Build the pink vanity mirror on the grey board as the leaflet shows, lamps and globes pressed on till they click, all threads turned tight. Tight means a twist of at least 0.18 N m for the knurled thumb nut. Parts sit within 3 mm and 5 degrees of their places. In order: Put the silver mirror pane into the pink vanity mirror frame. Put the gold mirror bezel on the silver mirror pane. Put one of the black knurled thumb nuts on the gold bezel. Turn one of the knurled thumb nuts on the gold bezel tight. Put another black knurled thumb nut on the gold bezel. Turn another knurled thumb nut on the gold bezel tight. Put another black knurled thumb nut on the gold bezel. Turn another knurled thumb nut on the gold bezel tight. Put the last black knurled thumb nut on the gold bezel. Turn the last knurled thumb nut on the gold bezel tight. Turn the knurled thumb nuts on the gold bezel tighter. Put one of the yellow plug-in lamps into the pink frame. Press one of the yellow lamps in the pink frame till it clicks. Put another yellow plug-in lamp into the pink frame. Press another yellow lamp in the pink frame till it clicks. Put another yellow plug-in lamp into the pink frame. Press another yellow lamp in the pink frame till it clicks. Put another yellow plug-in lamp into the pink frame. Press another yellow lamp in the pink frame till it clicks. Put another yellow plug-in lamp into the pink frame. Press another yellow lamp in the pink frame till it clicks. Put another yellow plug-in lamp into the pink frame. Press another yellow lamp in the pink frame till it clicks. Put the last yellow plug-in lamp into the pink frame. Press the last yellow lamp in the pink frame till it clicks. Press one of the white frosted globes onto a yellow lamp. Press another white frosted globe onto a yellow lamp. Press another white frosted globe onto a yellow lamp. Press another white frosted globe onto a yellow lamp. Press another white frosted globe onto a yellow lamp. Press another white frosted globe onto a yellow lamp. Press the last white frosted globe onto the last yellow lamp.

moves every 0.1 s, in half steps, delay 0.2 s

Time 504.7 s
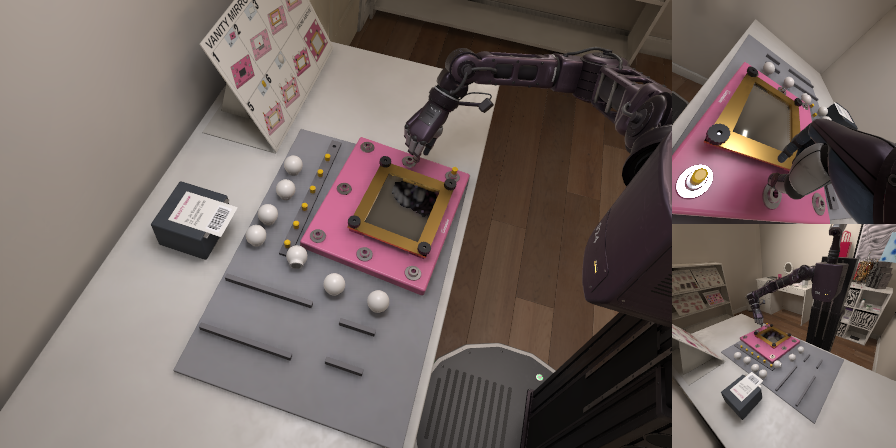C555 R554712449501600501427501432012t513523604i513557606m505537562r492535553l482534548e634666458

R395506517502540500500l500500501
R395510517502540502500l501499501
R395514517502540502500
R397514517502540500500
R410512514502534500500
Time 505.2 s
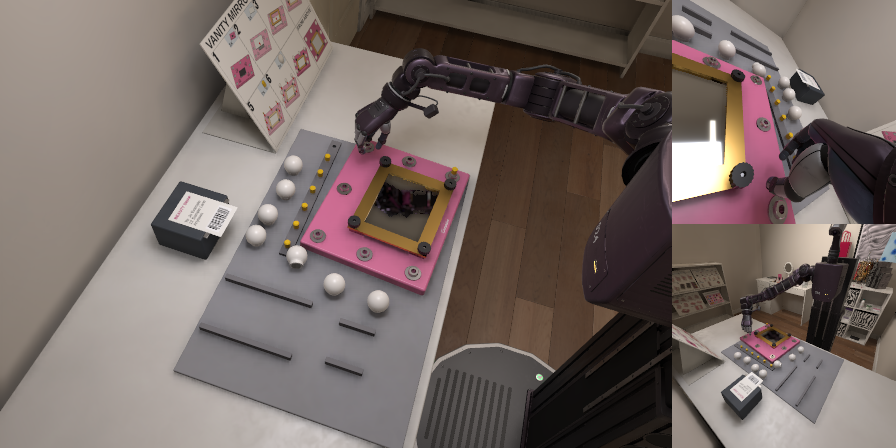C555 R526713454501600500408501461014t513521604i513558605m505537563r492534555l482534549e611673452

R433508510502526502500
R460504507502518502500
R485502503
R498500502
hold
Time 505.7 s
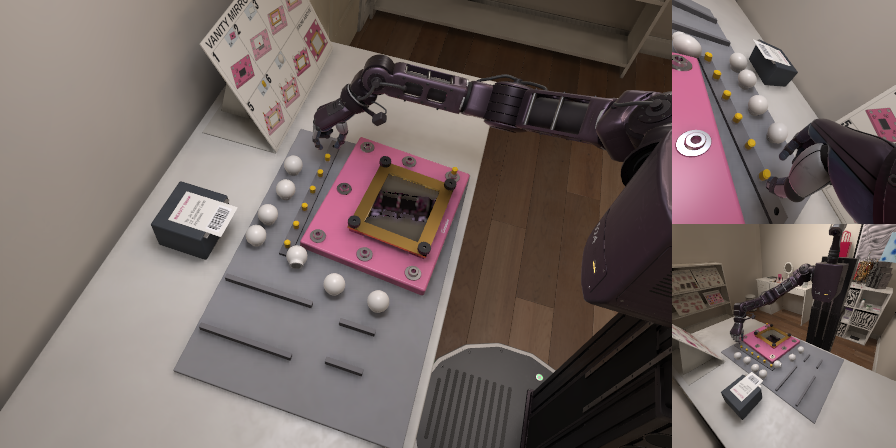C555 R505716458501600499401501487014t513521604i513558605m505537563r492534555l482533550e592672444

hold
R503520496
R505538497
R505544497
R503538496
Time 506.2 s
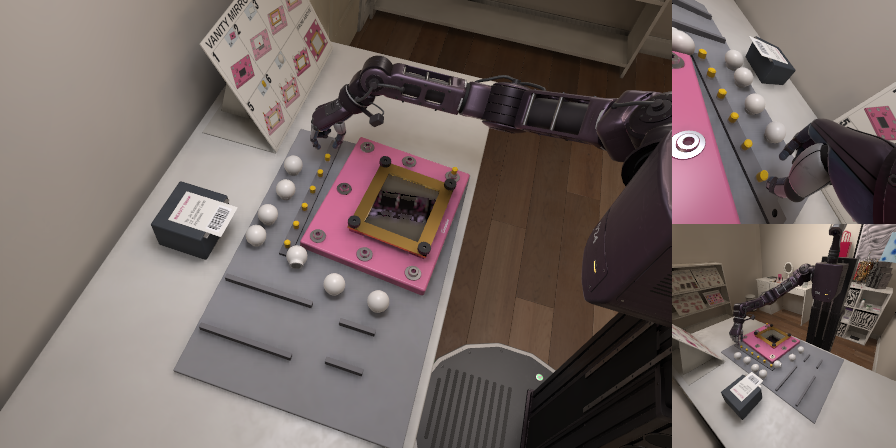C555 R505718458500600500401500488014t513521604i513558605m505537563r492534555l482533550e591673443

R501524496
R500508498
hold
Rt500505500i500496500
hold
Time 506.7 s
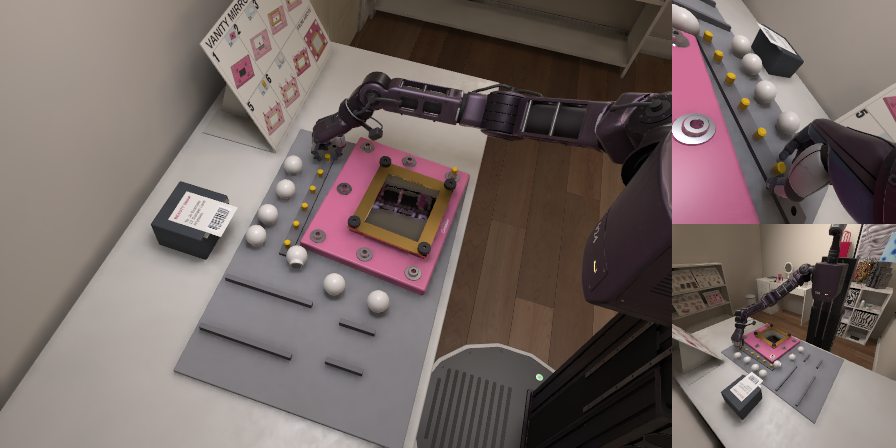C555 R505726458500600500401500488014t513521604i513558605m505537563r492534555l482533550e590675441

Rt500505500i500495500
Rt500504500i500495500
Rt500504500i500495500
Rt500504500i501495500
Rt500504500i501495500
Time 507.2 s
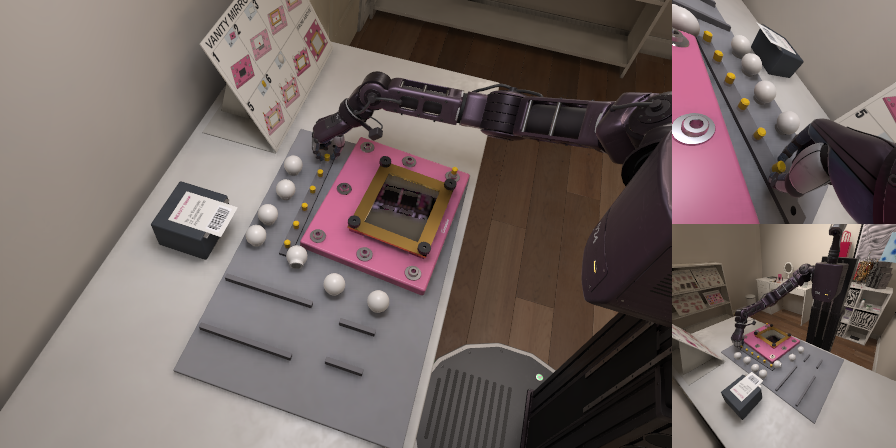C555 R505726458500600500401500488005t513527604i513552605m505537563r492534555l482533550e590675441

Rt500505498i501494498m500500499
Rt501512495i502488495m500500497r500500498l500500498
Rt502518493i503483492
Rm500500497r500500497
Rm500500497l500500498
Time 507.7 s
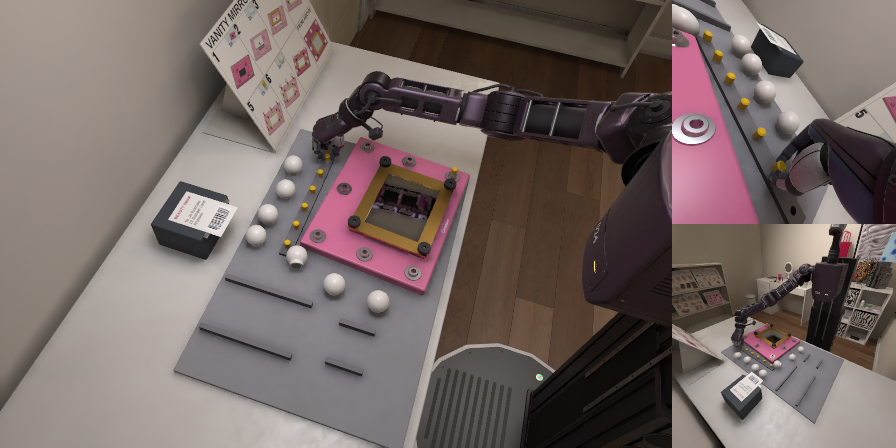C555 R505726458500600500401500488003t513528604i514549605m505537562r492534555l482533549e590675441

Rr500500498
Rm500500497r500500498l501500498
hold
R502494498m500500497r500500498l500501498
R505478497
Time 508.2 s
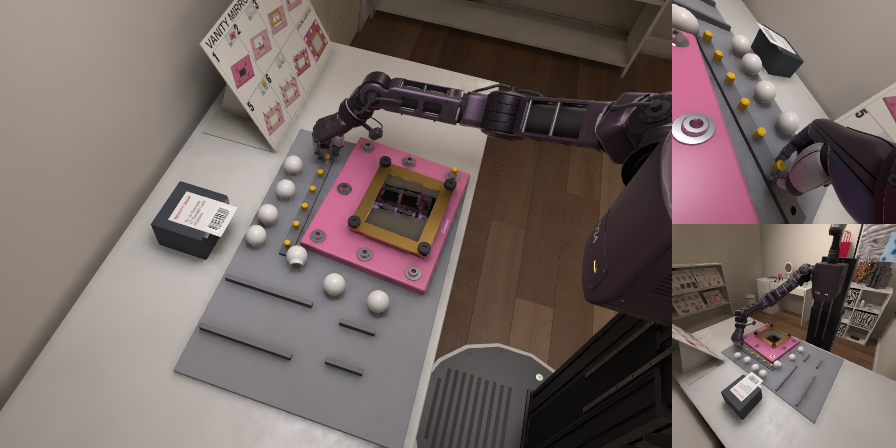C555 R505726458500600500401500488002t513529604i515549605m506537557r492533551l483533546e590675441

R511462498t503517494m500500498r500500498l500500498
R541458497
R574464493m500501498r499501498l500501499
R597472494
R601476492
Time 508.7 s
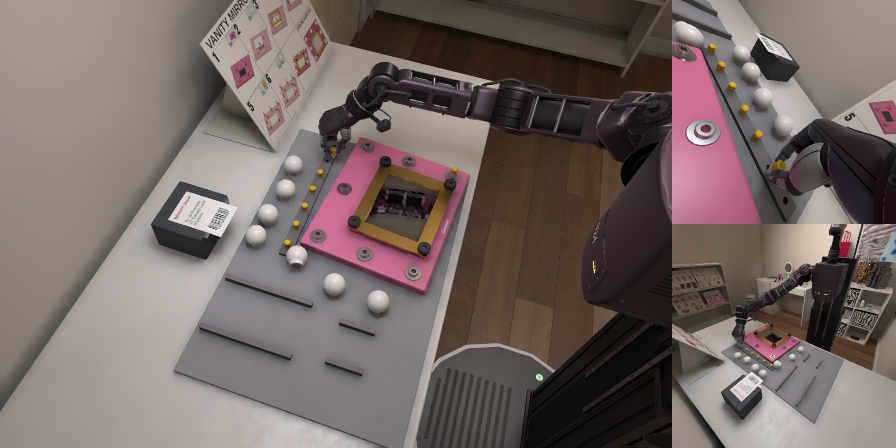C555 R511719458500600501401500488001t513529604i515549605m506537554r492533549l482533544e596675445

R601482492
R601488492t504517493r500501499
R601492492e602474521
R595496493e594478509
R576500494e575484502
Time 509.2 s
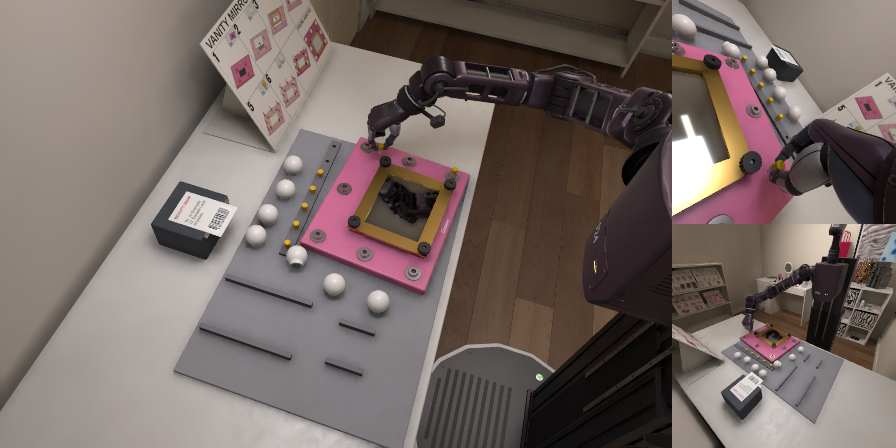C555 R537714456500600501401500488002t514529604i515549605m506538552r491535547l482535543e623673454

R554500496e551488499
R527500497
R509500498500500498500
hold
hold
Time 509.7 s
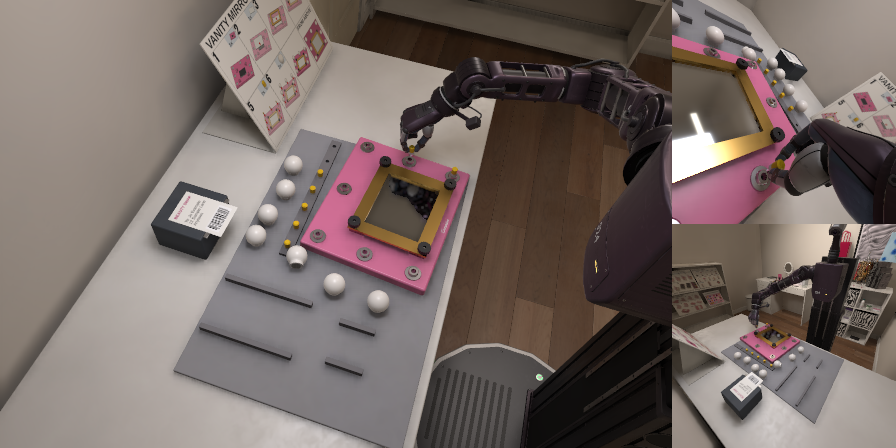C555 R552714455500600500401500488002t515529604i515549605m506538552r491535547l482535543e641669455

hold
hold
hold
R498502498
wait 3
R502506500501500506500
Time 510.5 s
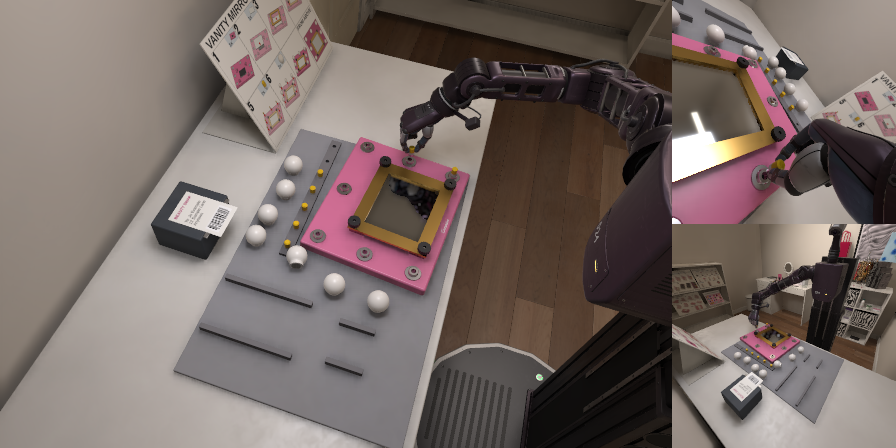C555 R552714455501600501401501488002t515529604i515549605m506538552r491535547l482535543e640669455

R504512503502500513500e521518486
R504516503501500514500e520526479
R502516500500500512500e516526481
R502516500e509518485
R500516500e503510493
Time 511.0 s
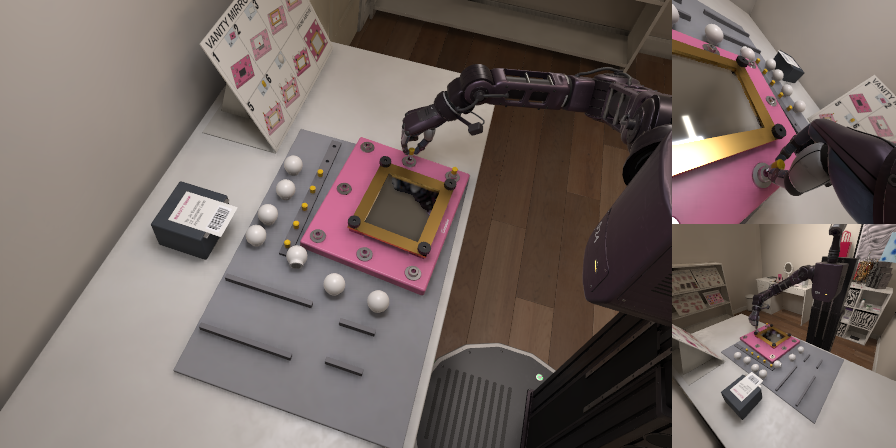C555 R552717456492600501401493488002t515529604i515549605m506538552r491535547l482535543e643672453

hold
hold
hold
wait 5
R498500498t502518493i502482492r500501500
R498502498t502514495i501486494
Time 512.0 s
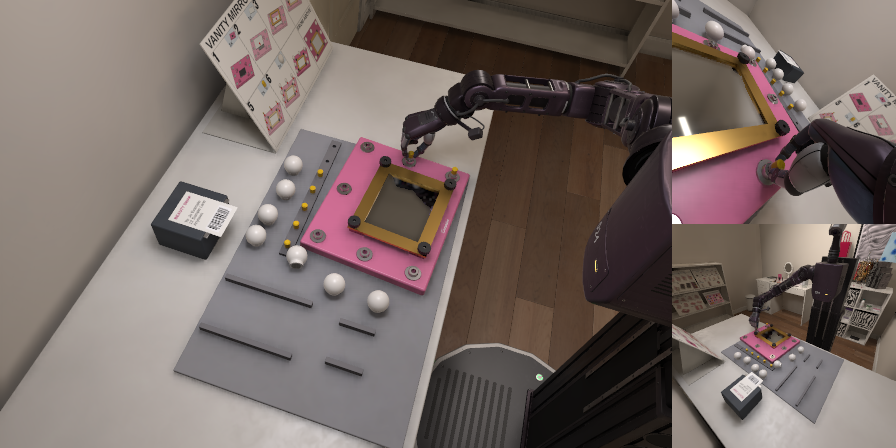C555 R552719456491600501401491488002t515529604i515549605m506538552r491535547l482535543e644675451

R498502498t500505499i501495499
Rt499499500i502501500r500499500
Rt499497500i501503500
Rt499497500i501503500
hold
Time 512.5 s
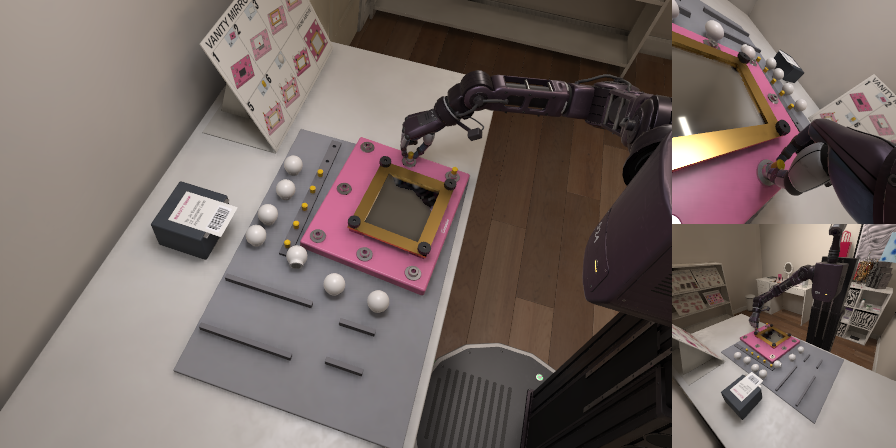C555 R552720456491600501401491488003t516528604i514550605m506538552r492536547l482535543e644675451

Ri500502500m500500501r500500501l500500501
Rt499498500i499502500m500499504r500499503
R498498498t498498500i498502500m500498506l500498504
R499490496501500494500m500498506r500499506l500499503
R497480495500500488500t498499500m500500505l501498503
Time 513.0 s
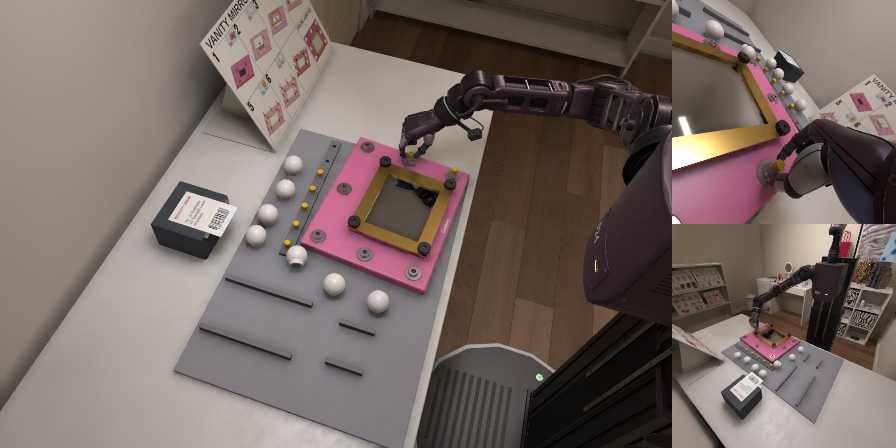C555 R552720456491600501401491488008t515525604i515554605m506537555r492534549l482535544e644675451

R497476495501500486500m500500502l501499502
R497478495500500488500m500500502l501499502
R498486498499500492500m500500502r500500501
Rl500500501
R500498498l500500501
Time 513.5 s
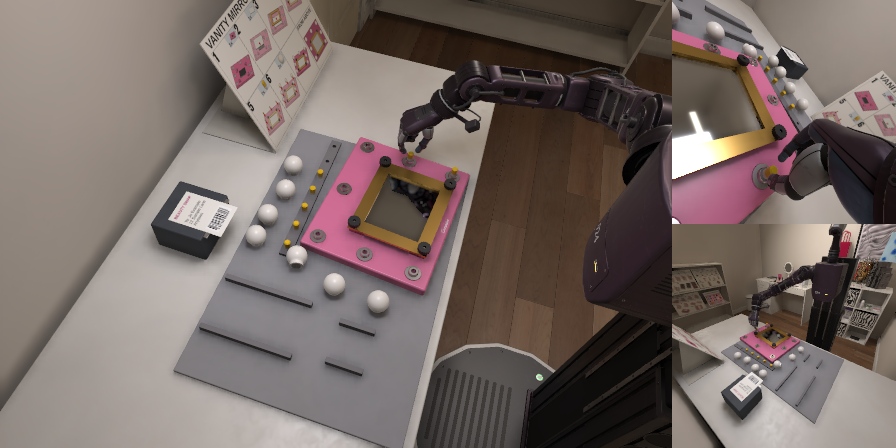C555 R552715456500600501401500488009t513524604i513555605m506536561r492533554l482532548e641673453

Rt500504500i500496500
hold
Rt500504500i500495500
Rt500504500i500495500
Ri500495500
Rt500504500i501495500
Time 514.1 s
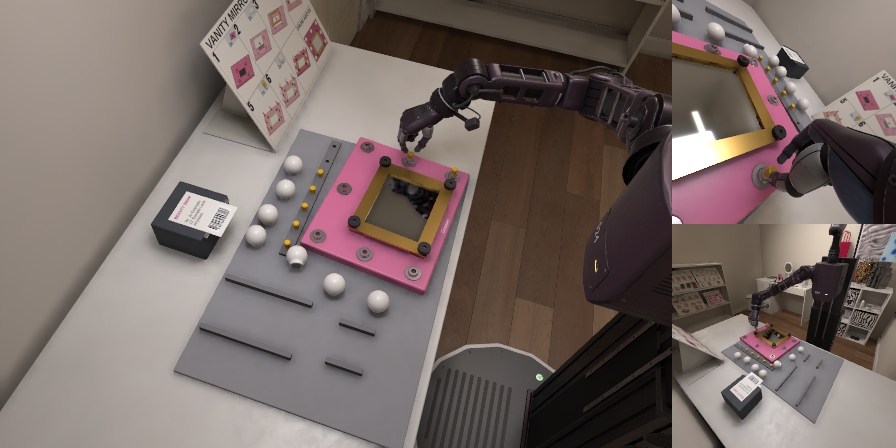C555 R552715456501600501401501488004t513527604i513551605m506536562r492533555l482532549e640672453

Rt500504500i501495500
Rt500504500i501495499
R498500498t499504500i500496499
R498506498t500504500
R500512498t500502499
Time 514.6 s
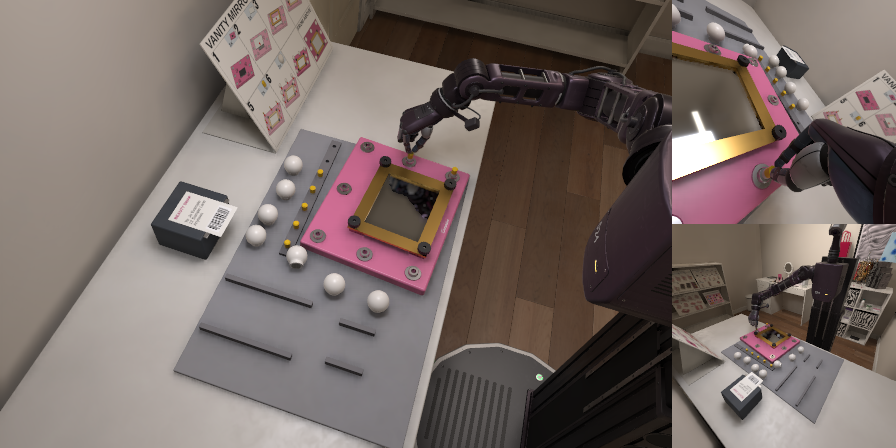C555 R552715456501600501401501488000t513532604i514544606m506536562r492533555l482532549e640672453

R500516498t501508497i502491497m500500499r500501499l500501500
R500518498m500500497r500500498l500501498
R500524498t502515494i503484493r500500497
R500528500i502484493m500500497
R500528500t501509497i501490496m500500497r500500498l500500498
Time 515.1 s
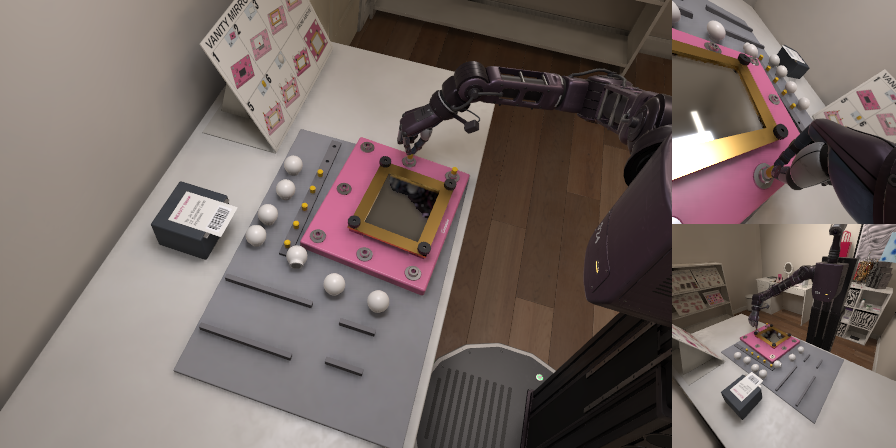C555 R552716455500600501401500488000t513534604i515543605m506536561r492534554l482533549e640673453

Rt501507498i501492497r500501498
Rm500500499r500501499
hold
R498524500
R498504498
R491484496t501507498i501493497m500500501r500500501l500500501
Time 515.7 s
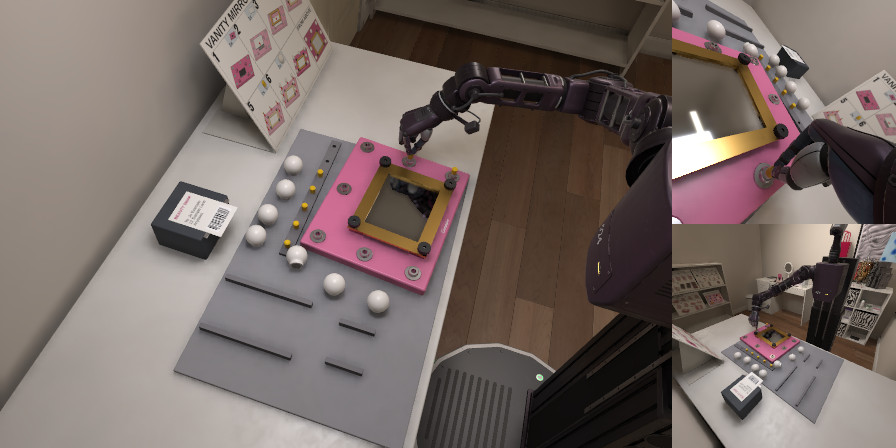C555 R552716455500600501401500488000t512534604i514542605m506536557r492534551l482533546e640674452

R455478492500506500500t501502499i501498499m500500502e457524490
R416480482500514500500t500493500i499508500m500500504r500499502l501499502e410564461
R393492476500516500500t500487500i498515500m500500504r500500504l501499502e381578439
R389500475500516500500i498514500m500500503e376560434
R386504477502516500500r500500502l500500501e376540432
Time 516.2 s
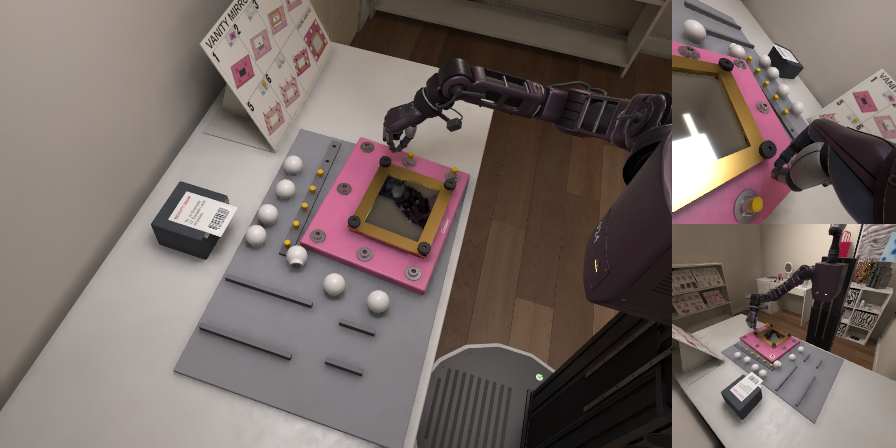C555 R540713454501600500400501494000t512531604i514545605m506536560r492534553l482533548e630680449

R388502477502518502500l500500501e382520435
R391502476502518502500e388504436
R397504477502516500500e395490440
R420508481502512500500t500499500e421486455
R446512486502508502500l500501501e451488470
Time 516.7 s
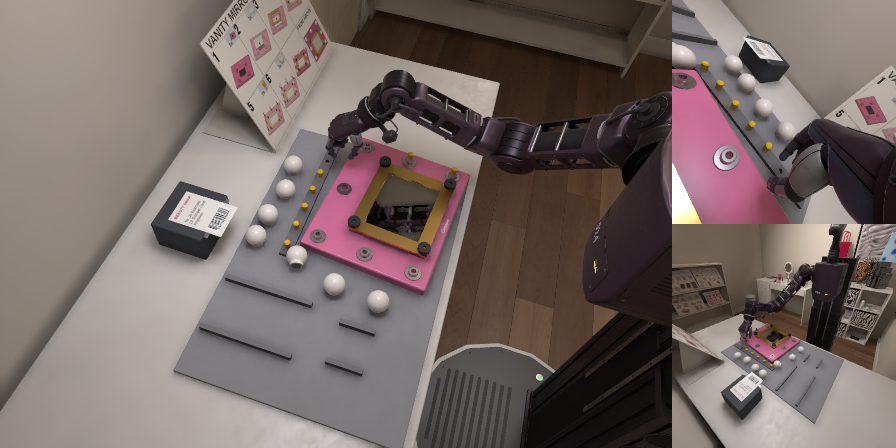C555 R511714448501600500400501509013t512521604i512558605m506536562r492534555l482532549e598688433

R475510493e478496486
hold
hold
hold
hold
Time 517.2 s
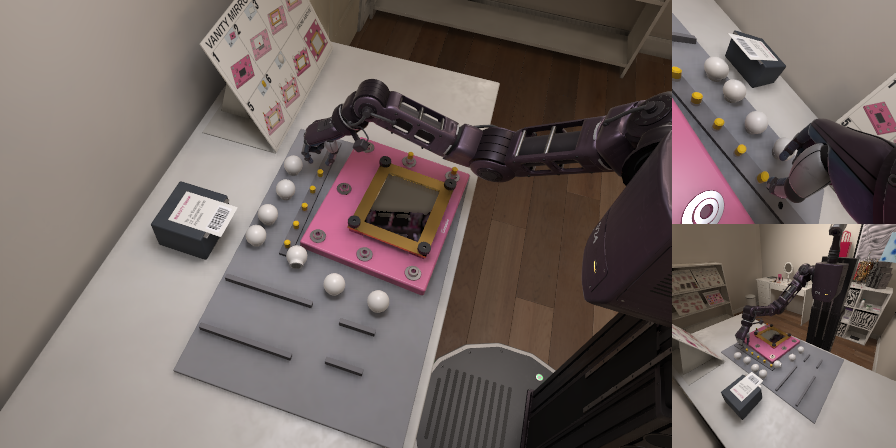C555 R501716446501600500401501514014t512521604i512558605m506536562r492534555l482533550e586686425

hold
hold
R502498500500502500500
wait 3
R503518496
R505536495
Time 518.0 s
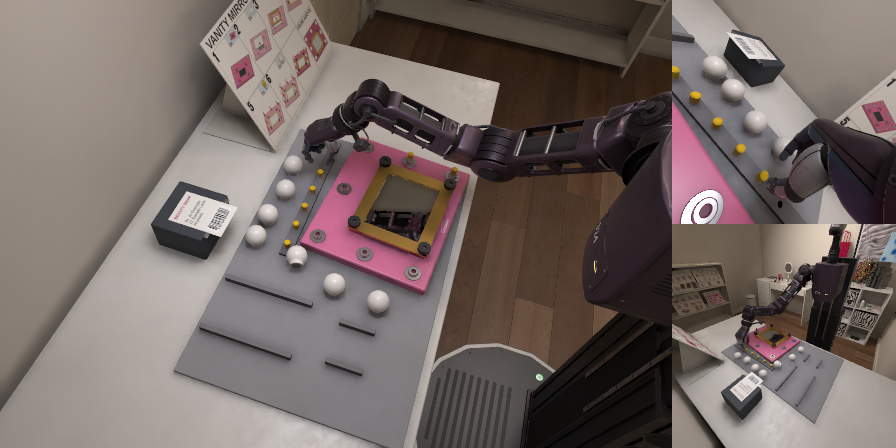C555 R501716446500600500401500515014t512520604i512558605m506536562r492534555l482533550e586686426

R503544494
R503538496
R502524498
R502508498
hold
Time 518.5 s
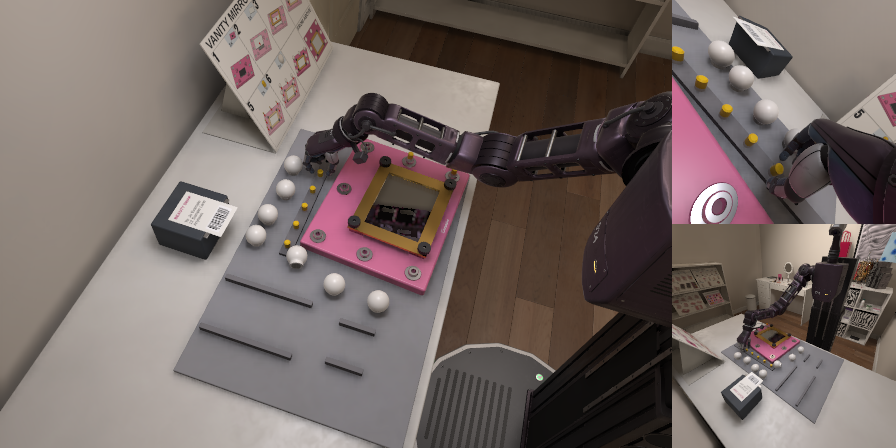C555 R502725446501600500401501515014t512520604i512558605m506536562r492534555l482533550e587688424

Rt500504500i500496500
hold
Rt500504500i500495500
R500498498t500504500i500495500
Ri500495500
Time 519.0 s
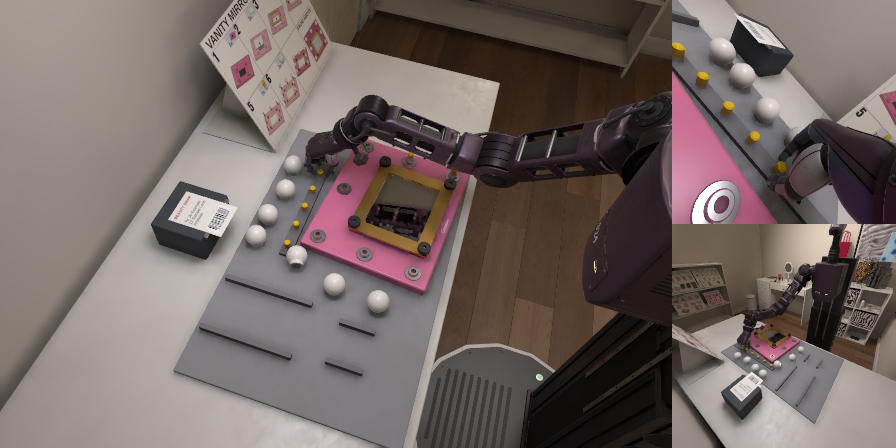C555 R502726446500600500401500515009t512524604i513555605m506536562r492534555l482533550e588688424

Rt500503500i500495500
Rt500504500i501495500
Rt501500500i500499500
Rt501507498i501493497l500500499
Rt501513495i502486494m500500498r500500498l500500498
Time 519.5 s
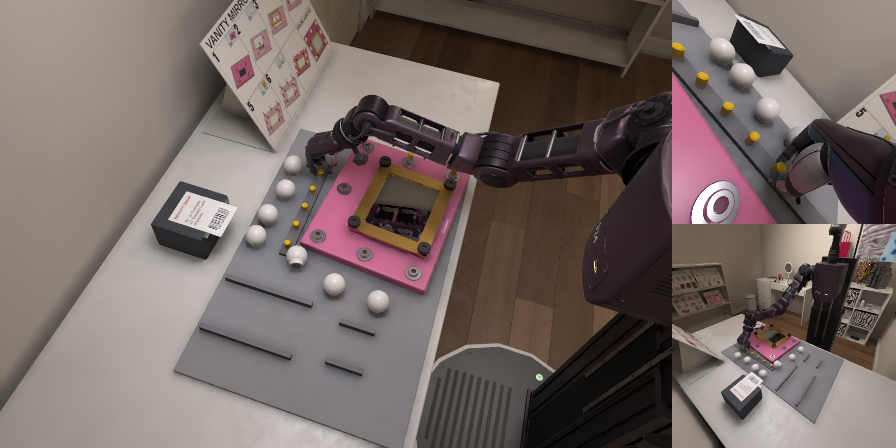C555 R501726446500600500401500515004t512527605i513550606m506536562r492534555l482533550e588688424

Rt501518493i503483492m500500497
Ri503484493r500500497l501500498
Ri503483493m500500497l501500498
Rt502516494m500500497r500500498
Rr500500498l500500498
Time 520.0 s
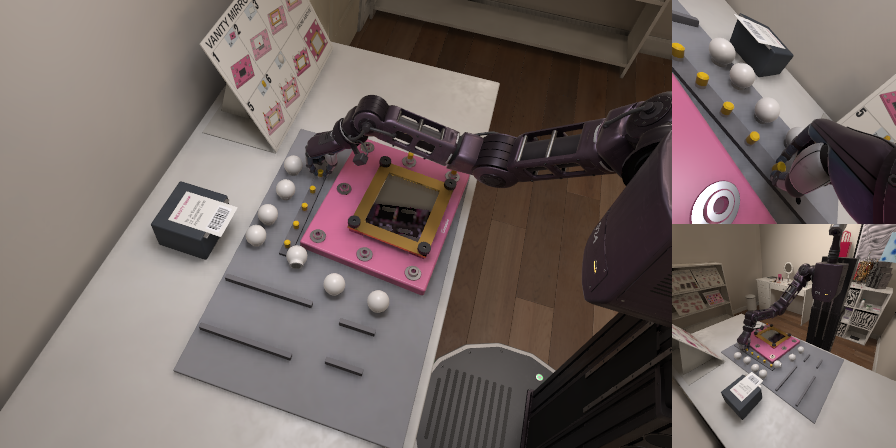C555 R501726446500600500401500515001t512528604i513548605m506536559r492534553l482533548e588688424

R500496498
R502480498m500500497r500500498l500500498
R507464503
R531462520r500500498l500501498
R556470539
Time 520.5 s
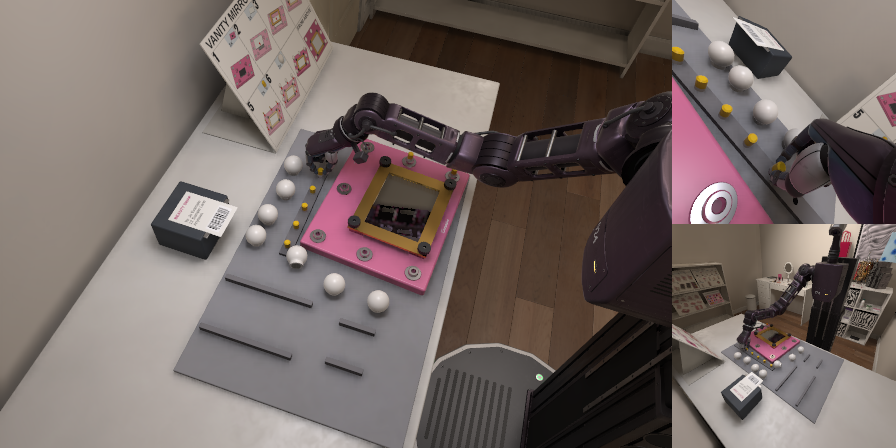C555 R501724446500600500401500515001t512528604i514548605m506537556r492534550l482533546e588688424

R572478550m500501499r499501498
R575480555
R574480552
R568482549
R556486539m500500499r500501499l500501499e548490535
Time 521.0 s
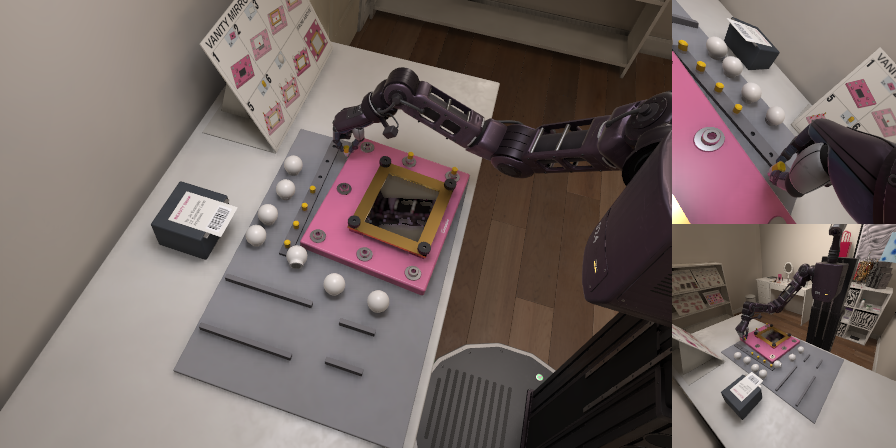C555 R516717456500600500401500515002t512528604i514548605m506537554r492534548l482534544e599690432

R538490525e540484534
R520494512e524488523
hold
R500500498
hold
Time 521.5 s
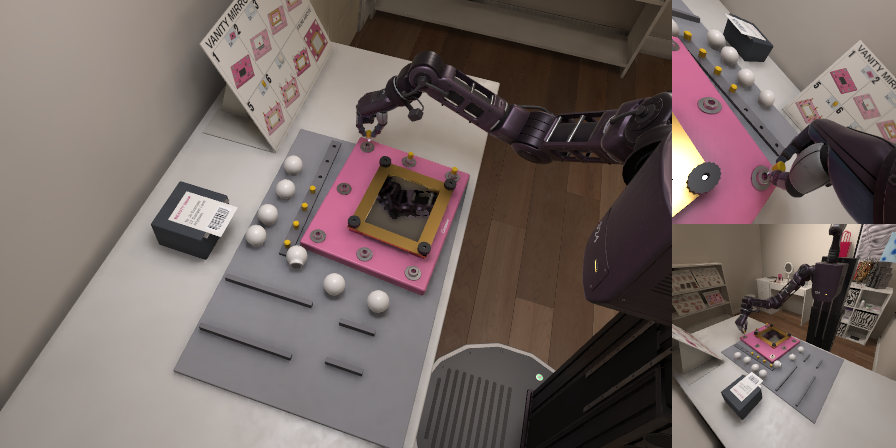C555 R528714466500600500401500515002t512528604i514548605m506538553r492535547l482535543e610688439

hold
R502506498501500504500
R502514500500500510500
R502516500500500510500
R504514499501500506500
R502514498
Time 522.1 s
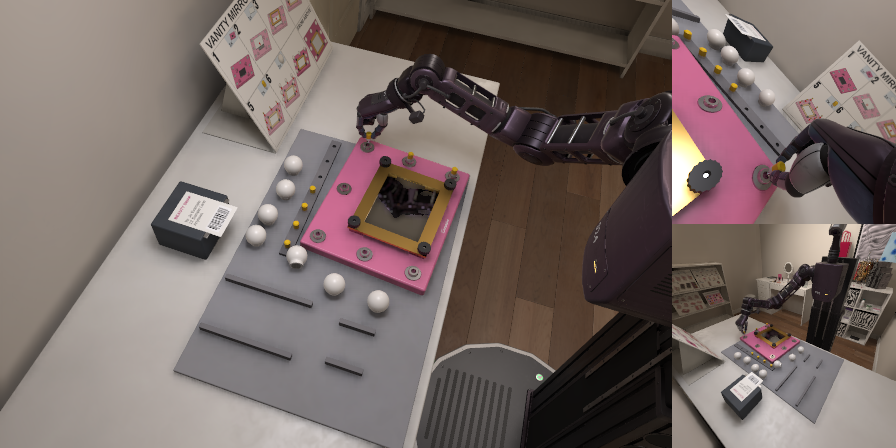C555 R528715466497600500401497515002t512528604i514548605m506538553r492535547l482535543e612689439

R500514498
hold
Rt503516494r500501500
hold
hold
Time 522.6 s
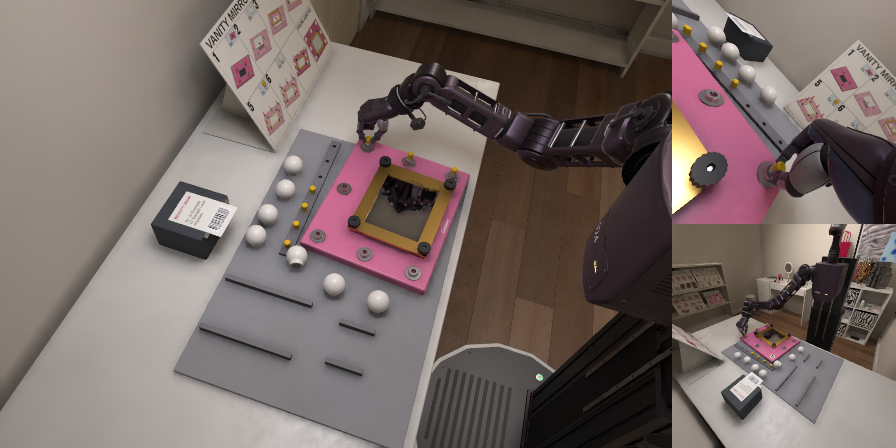C555 R528719466494600500401494515002t512528604i514548605m506538553r492535547l482535543e613690437

R500500498t503518493i503481492
R500502498t502514495i502485494
Rt501505499i500495499
Rt500499500i499501500
Rt500497500i500503500
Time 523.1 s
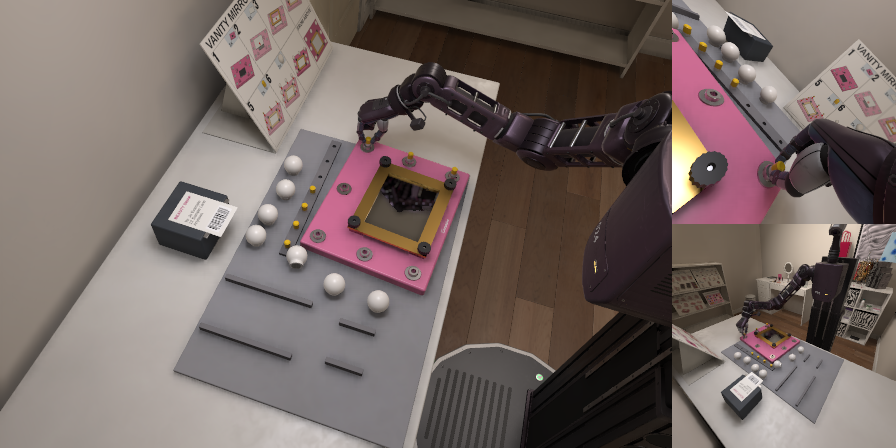C555 R528719466494600500401494515002t513528604i514548605m506538553r492536547l482535543e613690437

Rt500496500i500504500
hold
Rt500499500i500503500m500500502r500499501l500499501
Rl500500502
Ri500502499m500500504r500498505l500499503
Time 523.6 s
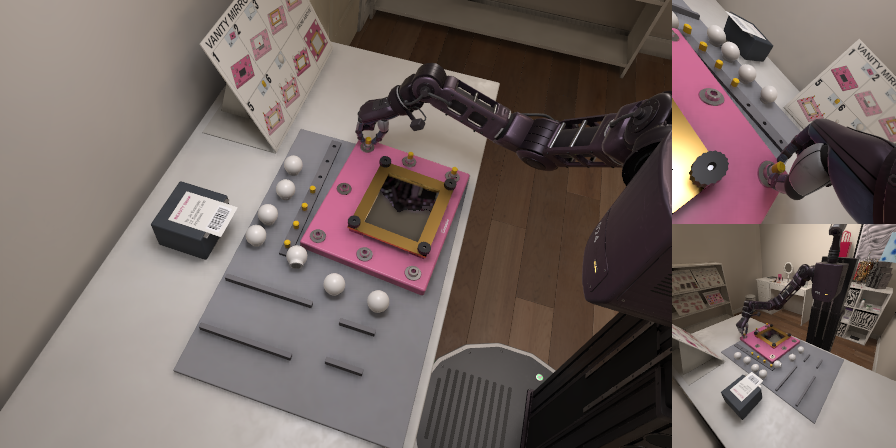C555 R528719466494600500401494515008t513524604i513552606m506538552r492536547l482535543e613690437

R500490498501500496500m500498505r500499504l501498504
R498480498499500494500t500499500i499501500m499499506l501498504
R498476498499500492500r500500502l500500502
R498478498501500492500m500501504l500500502
R500486498501500494500m500500502r500500502
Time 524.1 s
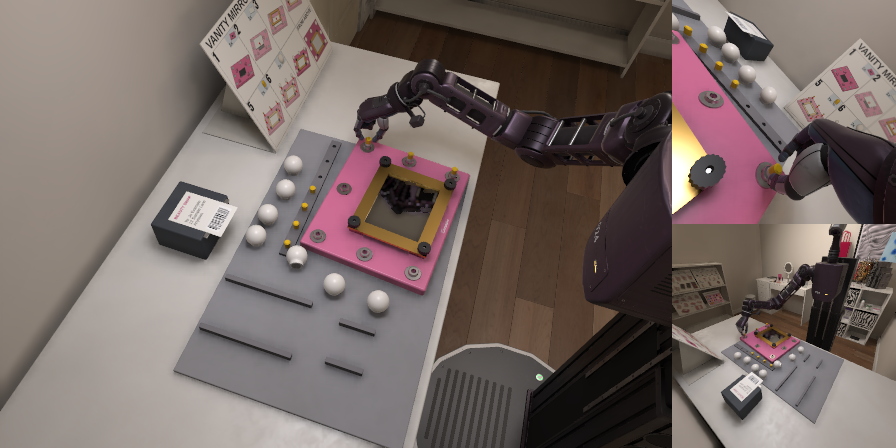C555 R528717466497600500401497515009t513524604i513555605m505536559r492534552l482533548e612689438

Rm500500502
Rr500500502l500500501
Rt500504500i501495500r500500502
hold
Ri501495500
Rt500503500i500495500
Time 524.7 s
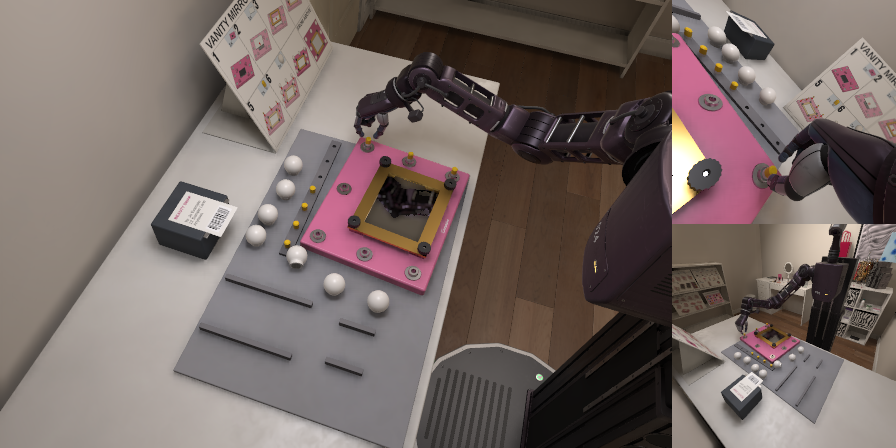C555 R528715466501600500401501515009t513524604i513555605m505536562r492534555l482533550e611688439

Rt500503500i500495500
Ri501495500
Rt500503501i501494500
Rt500503500
Rt500504500
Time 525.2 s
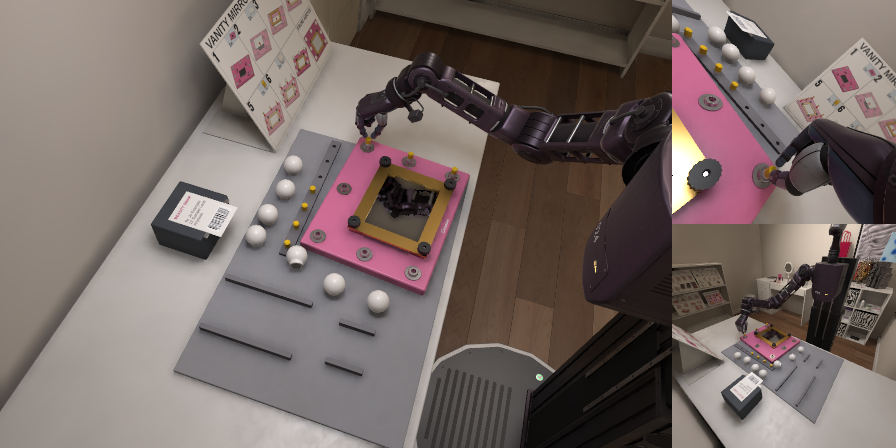C555 R528715466501600500401501515000t513529604i514547606m505536562r492534555l482533550e611688439

Rt500505500
R500500498
R500506498
R500512498t500507497i501492497m500500499r500500499
R500514498t500505498i501493498m500500498r500500498l501500498
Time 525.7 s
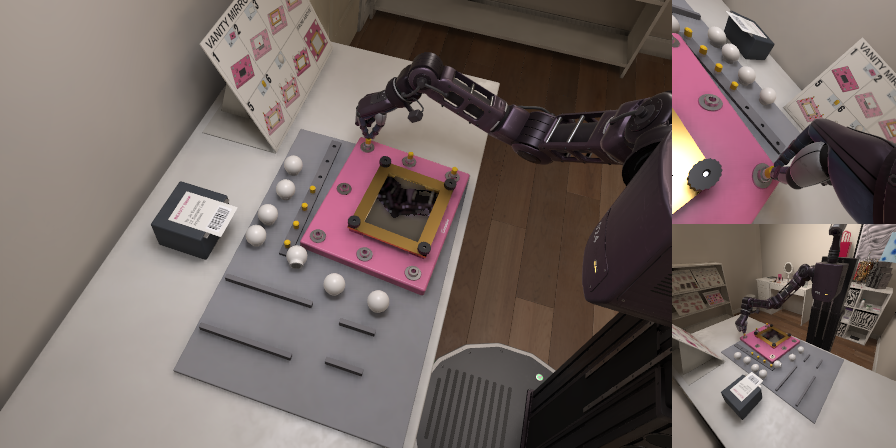C555 R528715466501600500401501515000t513533605i514543606m505536562r492534555l482533550e611688439

R500518498t501512495i502487495m500500497
R500524498t502519492i504480491m500500497r500500497
R500528498t502521490i504479489m500500497l500500498
R500530498t503521491m500500497r500500498
R500528498t502515494i503484493r500500498l500500498
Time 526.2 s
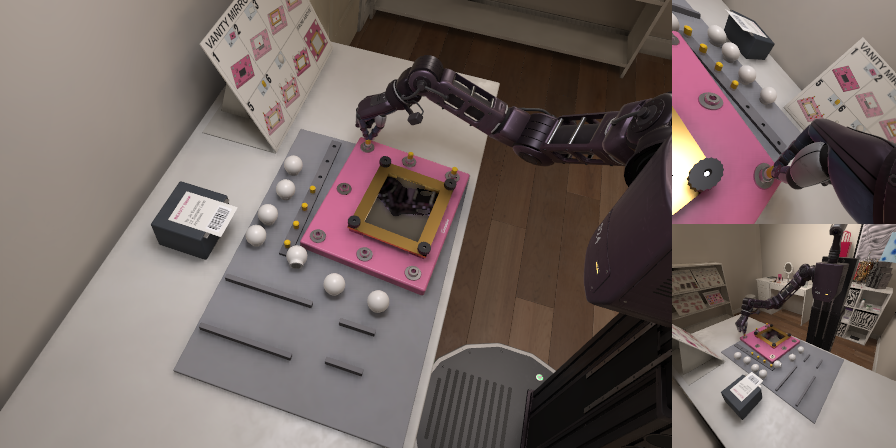C555 R528716466500600501401499515000t512534604i514542605m505536560r492534553l482533548e610688439

Rt501509497i501490496m500500497r500500498l500500498
Rt501508498i501492497m500501499r500501499l500501499
R500524498
R500508498m500500502r500501501l500500501
R497492495
R476482475500494498500t501502499i501497499m500500502r500500502l500500501
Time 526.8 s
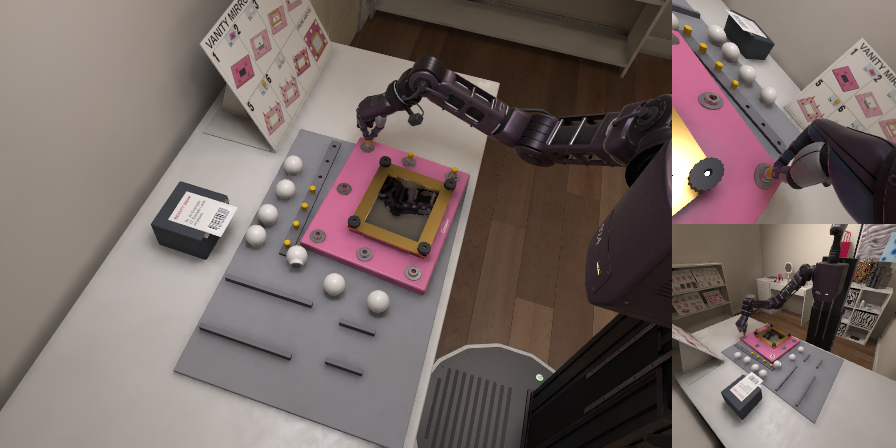C555 R528716466499600501401499515000t512534604i514542605m505537556r492534550l482534545e610688439

R454480451500488500500t501493499i499508500m500500504r500499502l500499503
R439488434500484500500t501487500i499517501m500500505r500498503l500499503
R432502426500484500500i498515500r500499503l500499503
R430508428500484500500i499510500
R432508428500484502500
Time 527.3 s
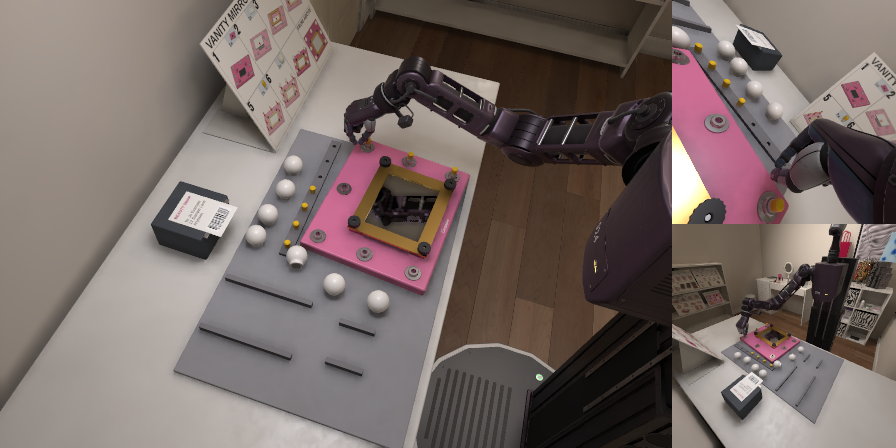C555 R520714457501600500400501508001t513529604i514548605m505537561r492534553l482533548e603688437

R434506431500484502500
R437506431500484500500t500499500
R451504444500486500500
R465502461500490502500
R483500481
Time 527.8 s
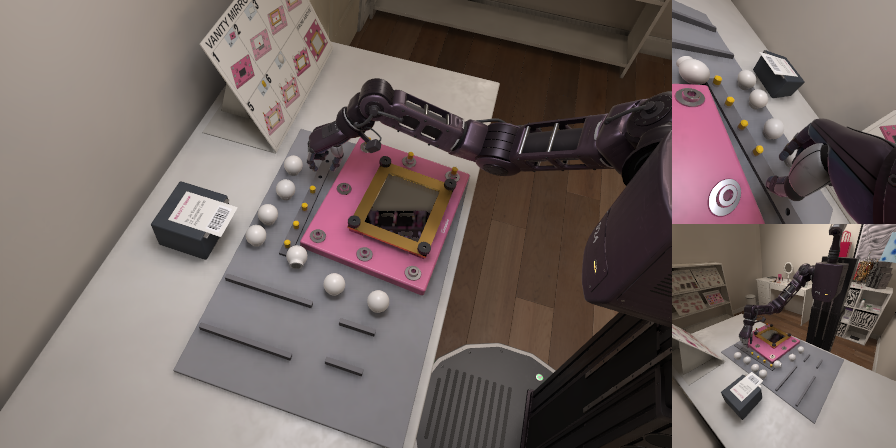C555 R502716439501600500400501493014t513521605i513558605m505537563r492533555l482532550e588685428

hold
hold
hold
R503518496
R503536494
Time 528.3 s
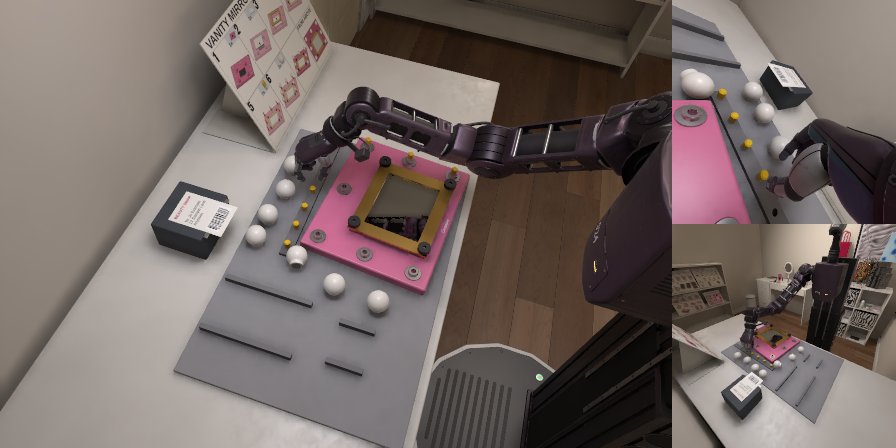C555 R497716434500600500401500488014t513521605i513558605m505537563r492533555l482532550e584684425

R503544494
R502538498
R502524498
hold
hold
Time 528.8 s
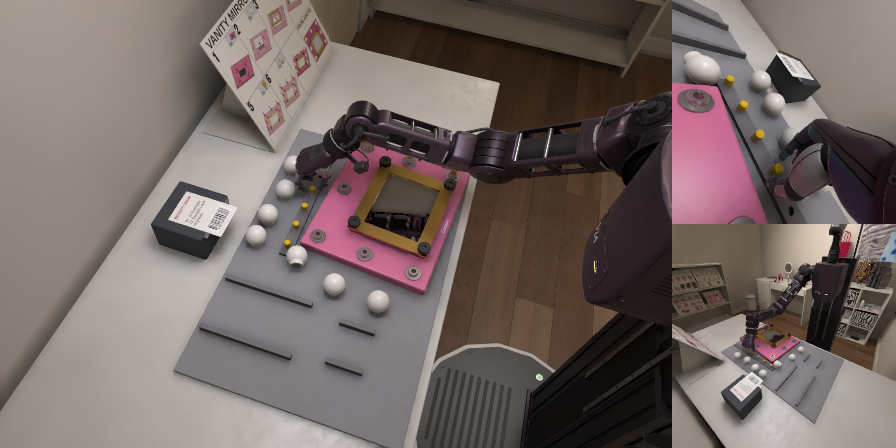C555 R497725434501600500401501488014t513521605i513558605m505537563r492533555l482532550e585686424

Rt500506500i500495500
hold
Rt500506500i500495500
Rt500505500i501494500
Rt500505500i501494500
Rt500505500i501494500
